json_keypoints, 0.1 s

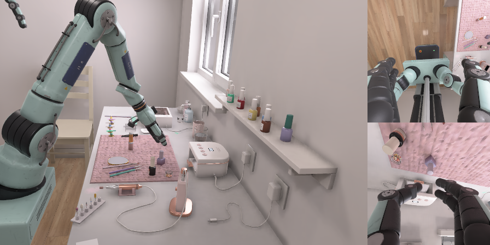R 385 -658 131, 11 -53 -84, 98 20 0, 30, tips 0 -27 177, 15 25 178, -15 26 178. L 366 -44 587, 0 0 -100, 0 -100 0, 152, tips 0 92 177, 15 -91 178, -15 -91 178. Camera -835 -503 629, 93 -19 -32, -18 -98 7
{"right": {"points": [371.3, -594.9, 232.0, 360.0, -663.5, 131.0, 409.2, -653.3, 131.1], "thumb": [0.0, -27.0, 176.8], "index": [15.2, 25.5, 177.9], "middle": [-15.2, 25.9, 177.7]}, "left": {"points": [365.8, -44.3, 706.8, 365.7, -130.4, 586.8, 365.8, 41.9, 586.8], "thumb": [0.0, 92.0, 176.6], "index": [15.2, -90.6, 178.0], "middle": [-15.2, -90.6, 178.0]}}

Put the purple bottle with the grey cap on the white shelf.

{"right": {"points": [371.3, -595.0, 221.8, 359.9, -663.7, 120.8, 409.3, -653.4, 120.9], "thumb": [0.0, -27.1, 176.7], "index": [15.2, 26.0, 177.9], "middle": [-15.2, 26.0, 177.7]}, "left": {"points": [365.7, -44.3, 706.8, 365.6, -130.5, 586.8, 365.8, 41.8, 586.8]}}
